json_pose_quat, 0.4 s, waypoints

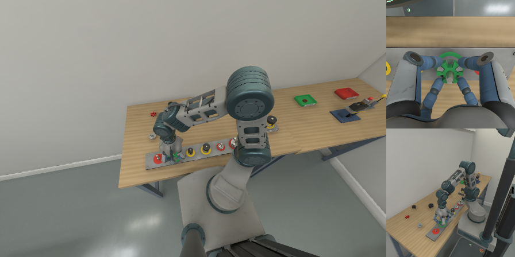R 295 190 47, 0 0 -100, 72 70 0, 49, tips 0 -35 156, 33 0 156, 0 33 157, -35 0 157. Base. Head -12 56. Camera 9 148 685, 55 -12 -83, -21 -98 0
{"arm": {"position": [0.295, 0.190, 0.047], "rotation": [0.001, 0.388, 0.922, 0.001], "gripper": 0.049, "thumb": [0.000, -0.035, 0.156], "index": [0.033, 0.000, 0.156], "middle": [0.000, 0.033, 0.157], "ring": [-0.035, 0.000, 0.157]}, "base": [0.000, 0.000, 0.000], "head": [-0.215, 0.979]}

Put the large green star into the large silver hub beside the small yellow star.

{"arm": {"position": [0.296, 0.190, 0.048], "gripper": 0.060, "thumb": [0.000, -0.041, 0.157], "index": [0.038, 0.000, 0.157], "middle": [0.000, 0.039, 0.157], "ring": [-0.041, 0.000, 0.157]}, "head": [-0.212, 0.976]}
